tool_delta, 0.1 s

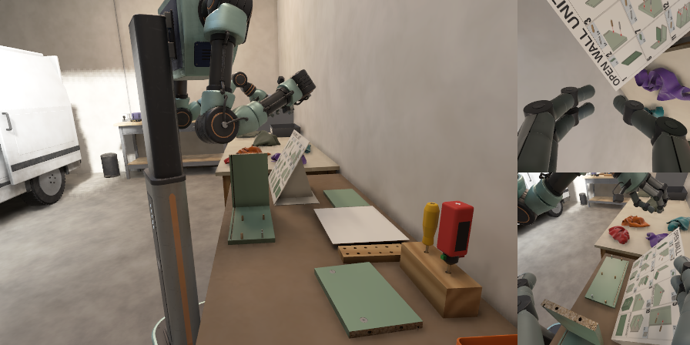R 41 67 1173, -40 38 84, 90 0 43, 126, tips 0 -86 139, 12 84 140, -12 85 140. L 73 92 1502, 70 68 24, -67 48 57, 21, tips 0 20 145, 12 -18 147, -12 -18 147. Base. Camera 458, -1 25 97, 100 4 0

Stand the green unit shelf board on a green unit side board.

R500500500500500500500t500500500i500500500m500500501 L500500500500500500501t500500499i500500500m500499500 B508485537
